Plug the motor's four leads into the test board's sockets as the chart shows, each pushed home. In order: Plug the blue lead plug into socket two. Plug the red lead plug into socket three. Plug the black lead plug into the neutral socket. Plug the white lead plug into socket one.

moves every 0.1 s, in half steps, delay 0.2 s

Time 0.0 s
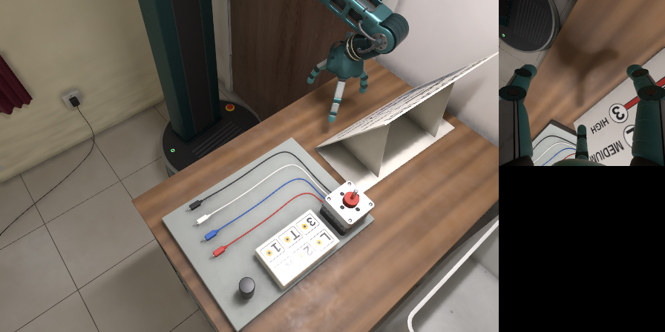C557 R563669416500600500572500431148t500416653i573542653m427542653e530586444

hold
R502498500500502498500t500506500i495497500m505497500
R506494498502504496500t500512500i490494500m510494500
R516492497503516490500t500511500i490494500m510494500
R530490494507530481500t500509500i491495500m509495500
R536492497506542477500t500506500i491495500m509495500
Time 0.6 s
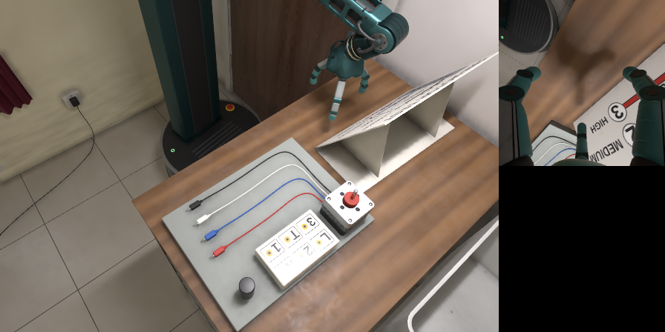C557 R565668415504600501568498427130t500426653i564537653m436537653e529587444

R540492499504552476500t500505500i491495500m509495500
R535492507498556476500t500505500i491495500m509495500
R527486514492556481500t500507500i491495500m509495500
R516480525489554483500t500508500i491495500m510495500
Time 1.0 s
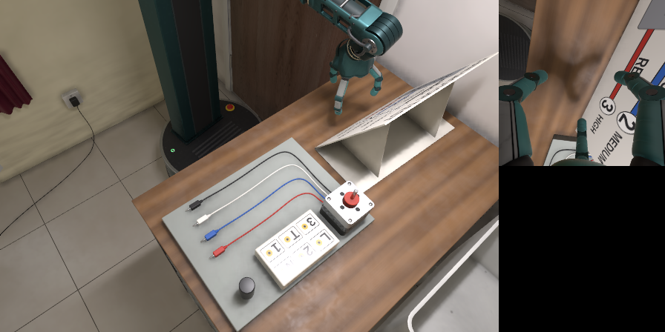C557 R573666415521598498536490407110t500434653i554531653m446531653e522595446

R507474534483552485500t500508500i490494500m510494500
R495472537481544489500t500508500i490494500m510494500
R487472535486532495500t500508500i490494500m510494500
R486478525490518497500t500508500i490494500m510494500
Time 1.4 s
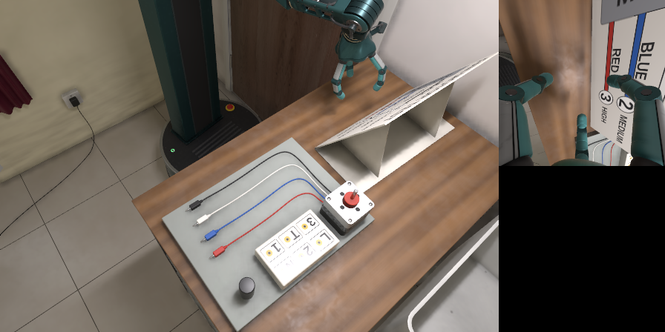C557 R575660421526594478498478403086t500443653i543525653m458524653e512610461

R489488515t500508500i489494500m511494500
R495496506t500511500i489494500m511494500
R500500500500500500500t500512500i489493500m511493500
Rt500513500i489494500m510494500
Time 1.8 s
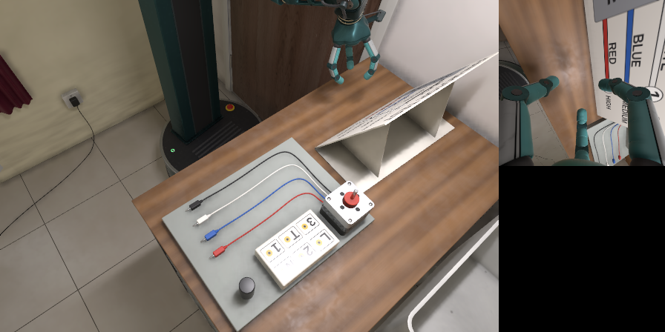C557 R573657425526592471490473404057t500456653i529517653m471517653e508614466

R500500500t500513499i494497499m506497499
Rt500513499i496498499m504498499
Rt500503499i496497498m504497498
Rt500509497i485492494m515491494 B500500496
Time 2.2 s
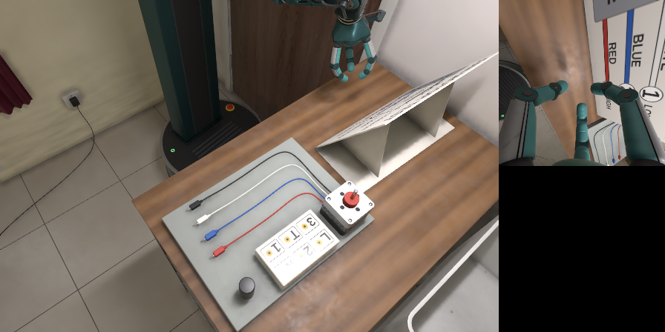C557 R573657424526592471490473404036t500470652i521512652m479512652e508614466

Rt500503500i499500500m501500500 B500500488
B500500478
Rt500501502i507504503m493504503 B500500470
R498500498t500504499i495497498m504497498 B500500462
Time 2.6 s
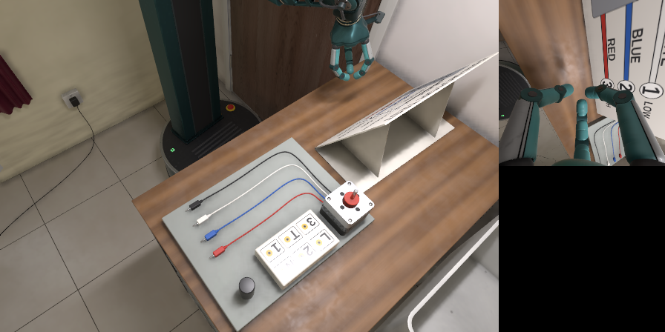C557 R570657421524592471487473405024t500476652i516509651m484509651e506614464

Rt500512494i484490491m516491491 B500500455
Rt500501500i502501501m498501501 B500500448
Rt500497502 B500500441
B500500435
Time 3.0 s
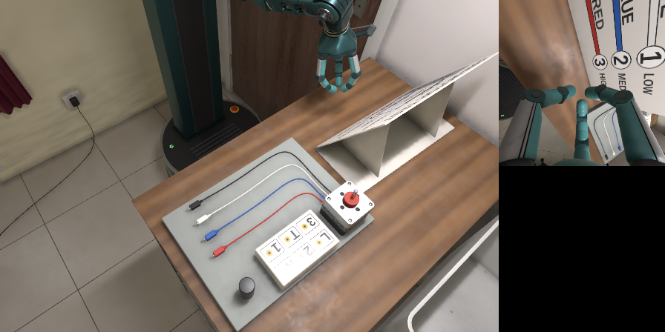C557 R558657407520592468474473407008t500483649i509505647m491505647e500614459

R498500498500502500500 B500500430
B500500426
B500500423
B500500421
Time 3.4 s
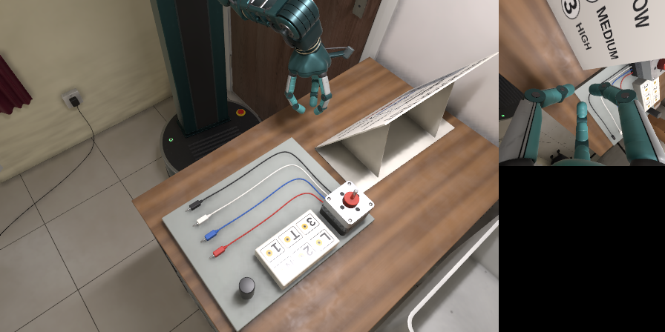C557 R535657389513592464455473415028t500477652i519511652m481511652e490614452

B500500418
B500500418
B500500417
B500500419
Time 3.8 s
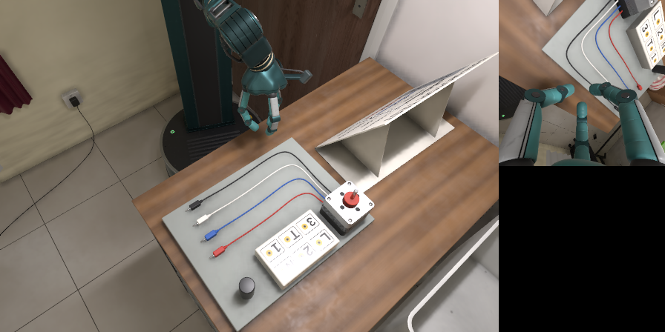C557 R501657374503592462433473430029t500477652i520511652m480511652e476614447

B500500421
B500500424
B500500428
B500500433
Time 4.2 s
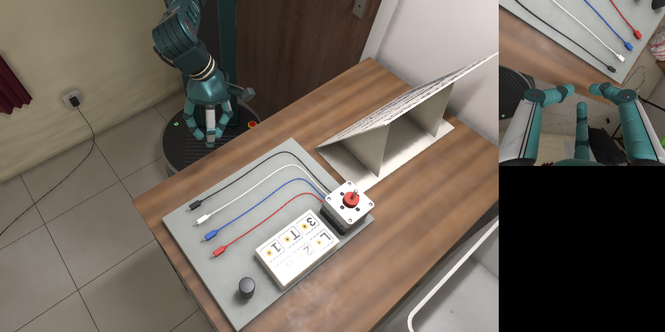C557 R469657369494592462419473448029t500477652i520511652m480511652e462614446

B500500439
B500500445
R502498500 B500500451
B500500458
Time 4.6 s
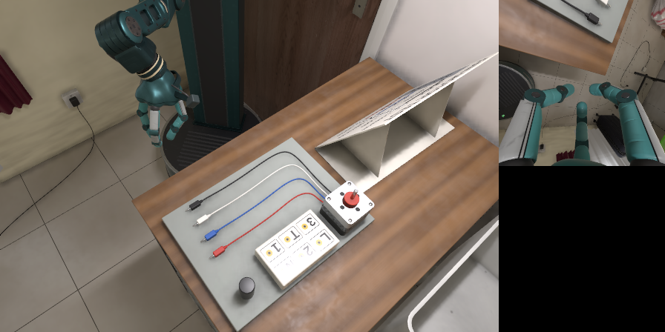C557 R444657370487592464411473463029t500477652i520511652m480511652e450614447

R502500500 B500500467
B500500476
R502500500 B500500484
R504500500500498500500 B500500492
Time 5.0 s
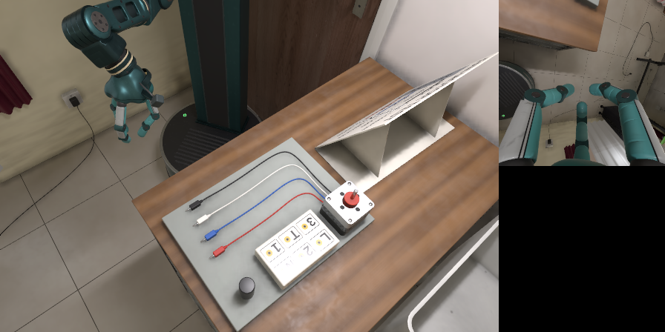C557 R432657372484592465408473472029t500477652i520511652m480511652e444614449

B504500498
B514500500
B527500500
B540500500
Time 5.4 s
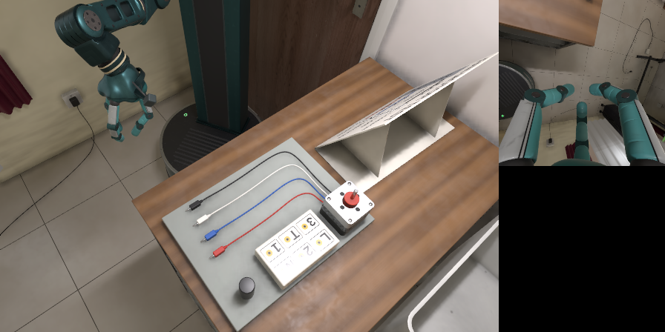C557 R430656371484592465408473472029t500477652i520511652m480511652e443614447

B550500500
B557500500
B561500500
B563500500
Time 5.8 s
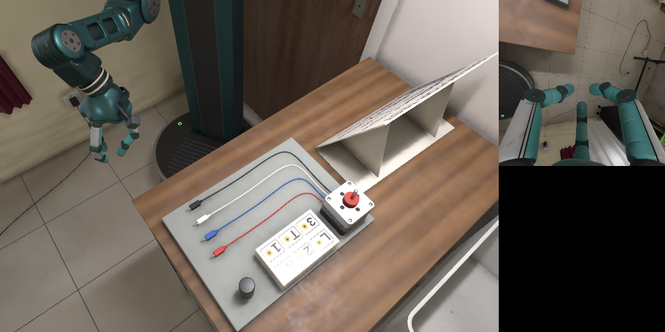C557 R421657348484592465408473472029t500477652i520511652m480511652e435614427

B562500500
B559500500
B552500500
B543500500
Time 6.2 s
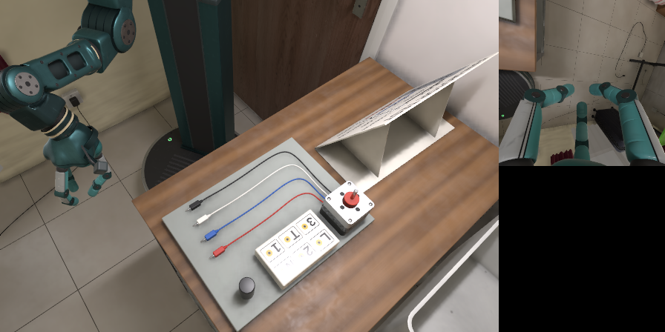C557 R412657323484592466408473472029t500477652i520511652m480511652e426614402

B531500500
B519500500
B507500501
B500500507
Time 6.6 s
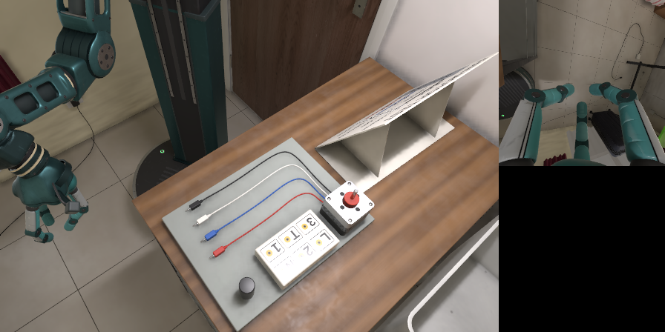C557 R408658312484593466408474472029t500477652i520511652m480511652e421614389

B499500518
B500500530
B500500541
R502502494 B500500551
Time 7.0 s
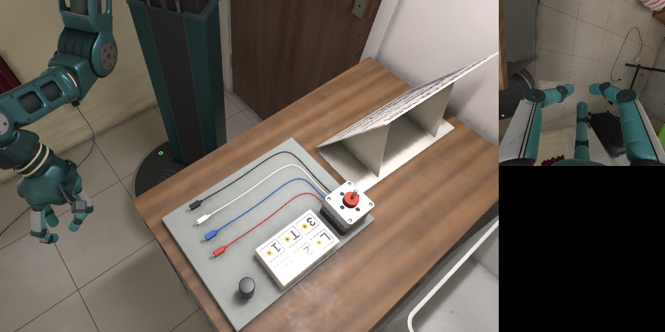C557 R414657312485592464409473468029t500477652i520511652m480511652e424614388

B500500560
B500500566
R502498504 B500500571
R502500502 B500500576
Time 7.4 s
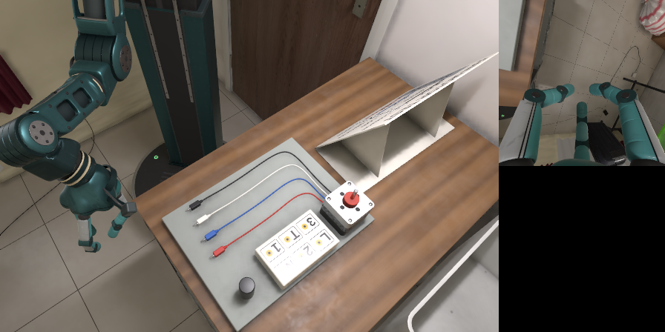C557 R442657309493592462418473450029t500477652i520511652m480511652e434614386

B500500578
B500500578
B500500577
B500500574
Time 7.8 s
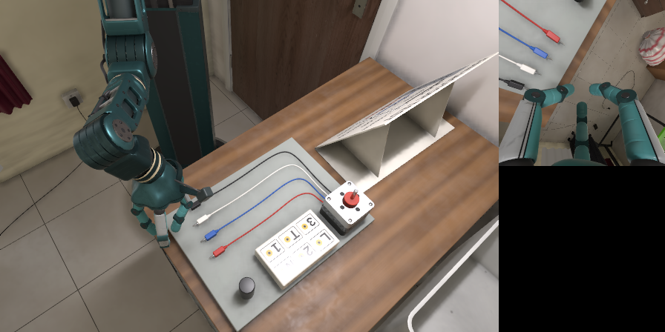C557 R474657313502592462432473432029t500477652i520511652m480511652e448614386

B500500569
B500500563
B500500555
R498500498 B500500546
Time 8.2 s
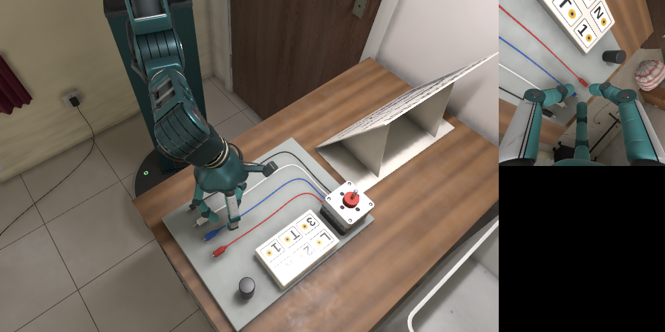C557 R500657323509592463447473420029t500477652i520511652m480511652e460614389

B500500536
B500500526
R498500500 B500500514
R496500498
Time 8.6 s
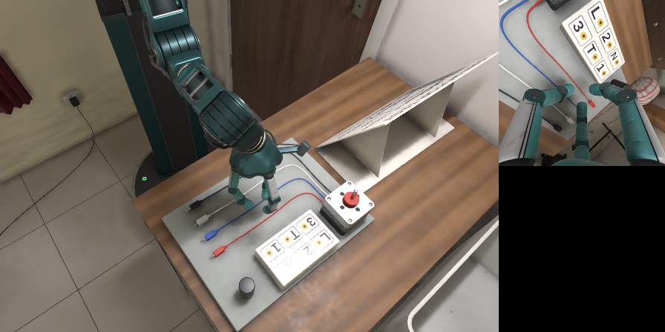C557 R512657329513592464455473415029t500477652i520511652m480511652e467614392

hold
hold
hold
hold
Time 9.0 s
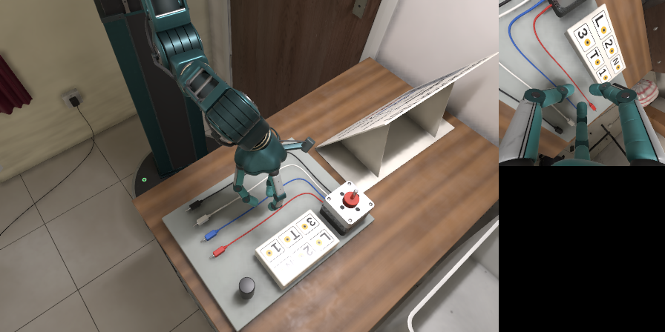C557 R512657329513592464455473415029t500477652i520511652m480511652e467614392

hold
Rt500512500
Rt500521492
Rt500526484
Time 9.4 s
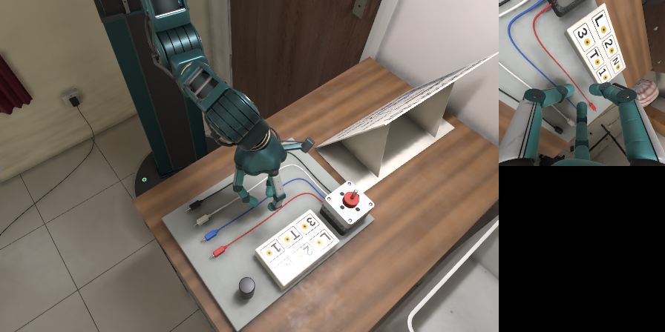C557 R512657329513592464455473415025t500483653i520511652m480511652e467614392

Rt500525482
Rt500522479
Rt500517483
Rt500515483
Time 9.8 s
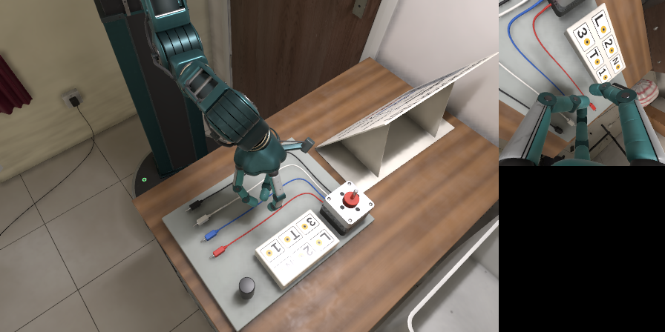C557 R512657329513592464455473415023t500515630i520511652m480511652e467614392

Rt500512482
Rt500507489
Rt500503494
Rt500500496
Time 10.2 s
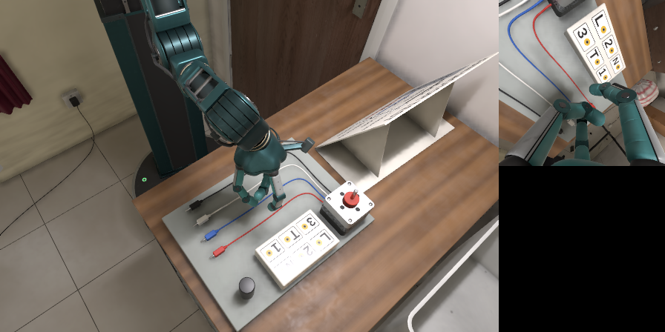C557 R512657329513592464455473415033t500529611i520511652m480511652e467614392

hold
R500502500t500500496
R500510500t500500496e500510500
R500526500t500500496e500528500
R500540500t500500497e500540500
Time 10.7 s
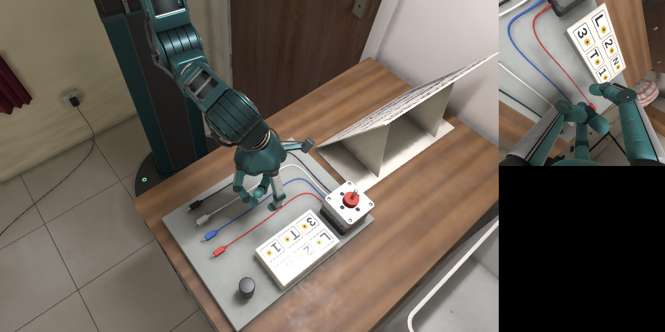C557 R512658329513592464455473415033t500529606i520511652m480511652e467615392

R500546500e500542500
R500542500e500540500
R500530500t500500501e500536500
R500512500e500520498
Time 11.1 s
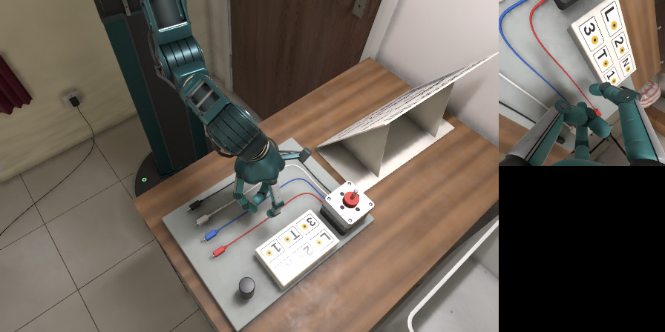C557 R512668329513592464455473415033t500529603i520511652m480511652e467624392

R500502500t500500502
hold
Rt500501502
hold
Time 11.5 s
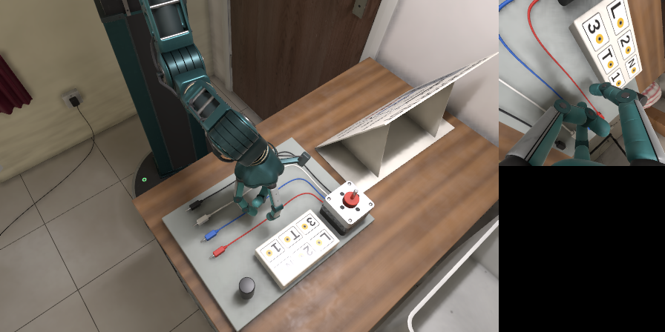C557 R512669329513592464455473415033t500529606i520511652m480511652e467626392

hold
R498502500500504502500
R494502498498508506500
R477506492497518514500
R461510485496528522500
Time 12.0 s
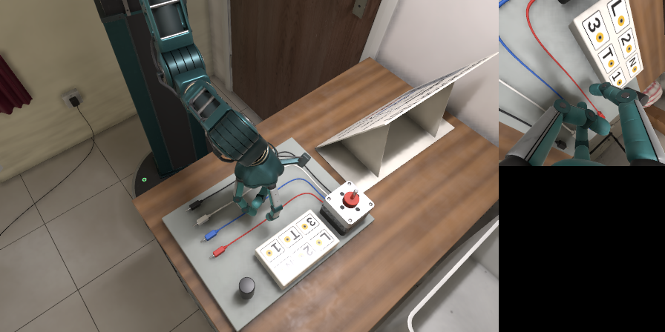C557 R511669329510592463453472416033t500530606i520511652m480511652e467626392

R444512480494536529500
R434510475492540531500
R432510475490540531500
R434508477492538531500
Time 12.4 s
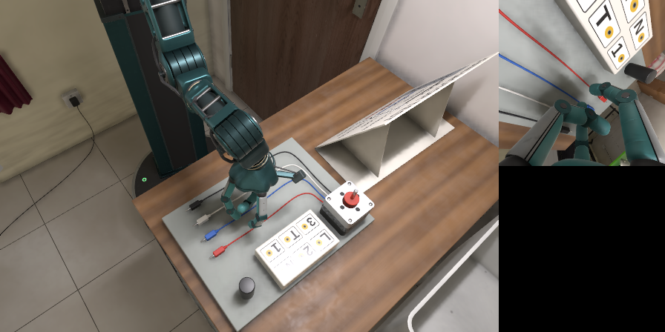C557 R497672324478589461439456434033t500530606i520511652m480511653e468626392

R448506480494530527500
R463504487494524521500
R479504494495514512500
R492504497498506506500
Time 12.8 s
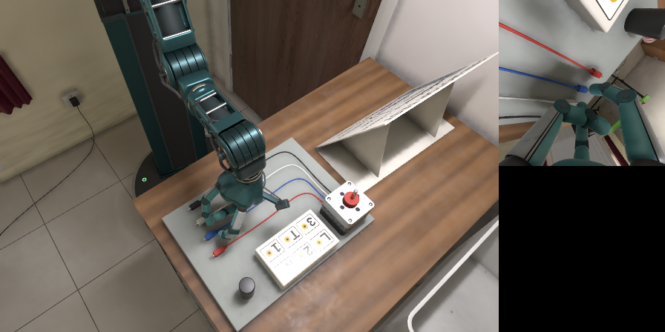C557 R486673320455582464436442450033t500530606i520511652m480511653e469624390

hold
hold
hold
hold
hold
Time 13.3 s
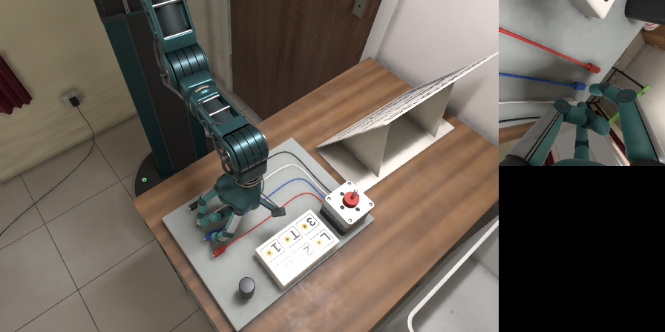C557 R485673320453581464436441451033t500530606i520511652m480511653e469624389

R500508502
R500518502500502498500
R502526500
R502528500
R500520500
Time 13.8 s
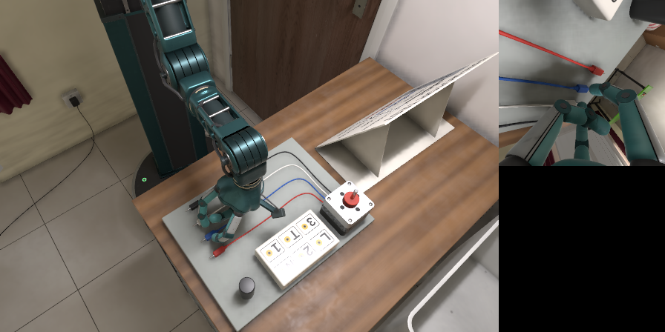C557 R486677320453581465435442451033t500530606i520511652m480511653e469624390

R500512500
hold
hold
hold
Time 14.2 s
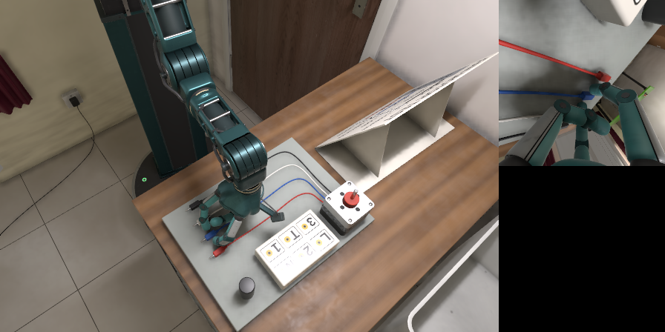C557 R486680320453581465435442451033t500530606i520511652m480511653e469624390

hold
Ri490494498m510494498
Ri485491492m515491492
Ri485491492m515491492
Ri486492491m514492491
Ri486492491m514492491
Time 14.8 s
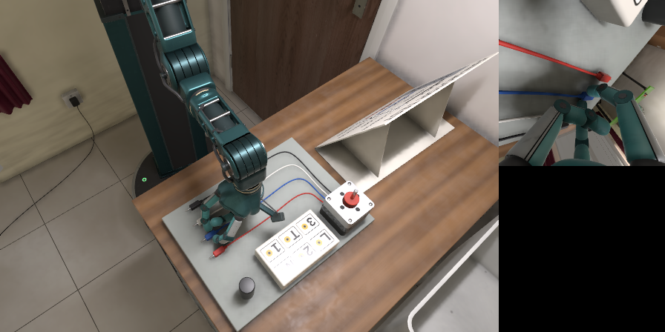C557 R486680320454581465435442451022t500530606i512507650m488507650e469624390

hold
hold
hold
Rt500499498
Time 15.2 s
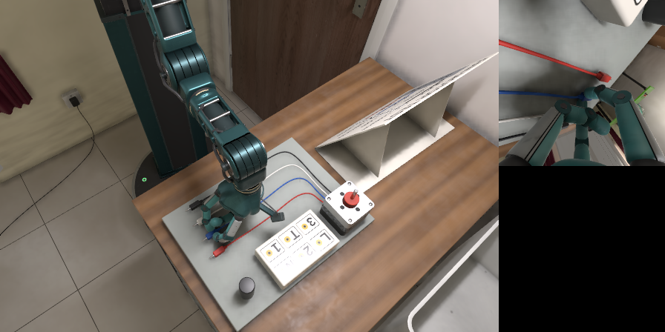C557 R486680320454581465435442451021t500530607i512507649m488507649e469624390

Rt500499497
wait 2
R500496498498500496500
R502490498495504488500
R505478494494510474500
R511468487491516461500
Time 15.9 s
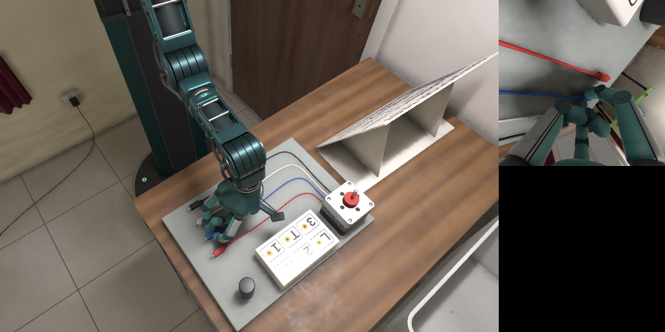C557 R486679320456582464432443453020t500529603i512507649m488507649e468625391

R517462483490520451500
R522464480492520446500
R528464478492520445500
R532466477494520444500
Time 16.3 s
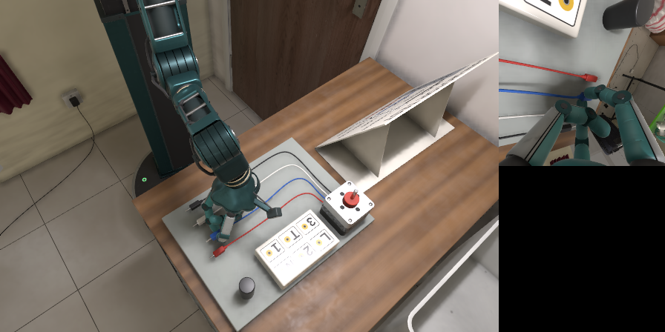C557 R491671316486591462409473468020t500529604i511507649m488507649e462627392

R536468477495522442500
R538470477497522442500
R542474479499520444500
R547478480501520444500
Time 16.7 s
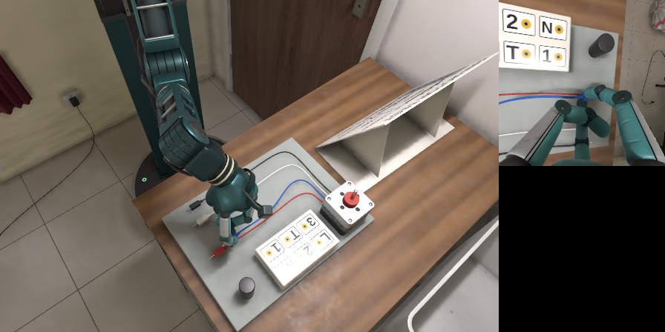C557 R499664311515590460402508483020t500529603i511507649m488507649e457629394

R551480482503524444500
R555484484506524445500
R561488485510526445500
R565492489512526447500
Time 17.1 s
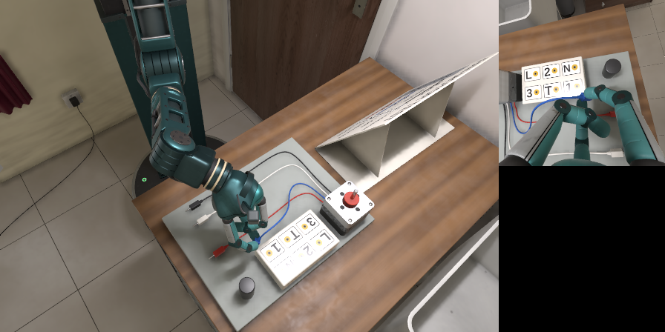C557 R511660307543579457412548500020t500529603i511507649m488507649e456630396

R567500491514528451500
R566508495519530456500
R554514498517528466500
R536516501514524477500
